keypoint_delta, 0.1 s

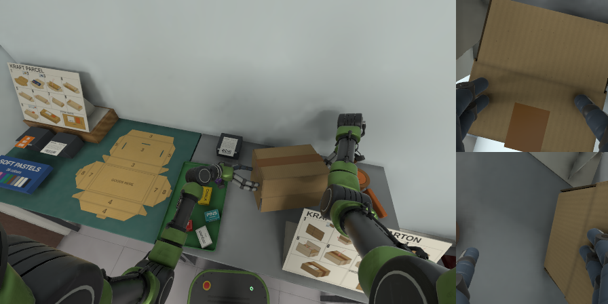R 459 754 447, -25 88 -41, -89 -38 -27, 126, tips 0 -75 145, 12 74 147, -12 67 149. L 100 732 404, 95 30 -6, -7 41 91, 105, tips 0 62 146, 12 -60 147, -12 -60 147. Base. Camera 888, 0 81 59, 100 0 0

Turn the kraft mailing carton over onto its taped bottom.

R495482510498505519500508507t500500500i500500500m500526487 L499500512506507475507445516t500500500i500500500m500500500 B500500500
